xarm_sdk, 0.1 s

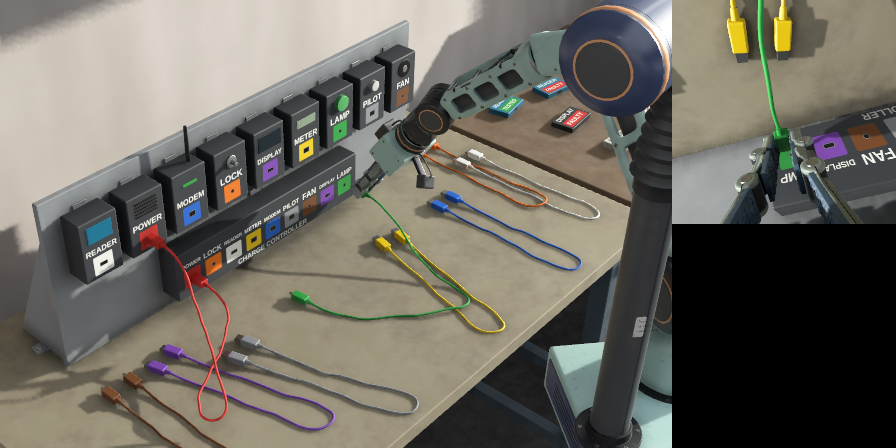R 627 366 93, 44 38 -81, -65 76 0, 15. Base. Camera -1042 616 1209, 81 -9 -58, -12 -99 0
arm.set_servo_cartesian([627.1, 365.9, 92.7, -179.9, 35.7, -139.4])
arm.set_gripper_position(90)
base.move(0.0, 0.0, 0.0)

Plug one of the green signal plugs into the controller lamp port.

arm.set_servo_cartesian([627.4, 369.5, 92.6, -179.7, 35.5, -139.3])
arm.set_gripper_position(0)
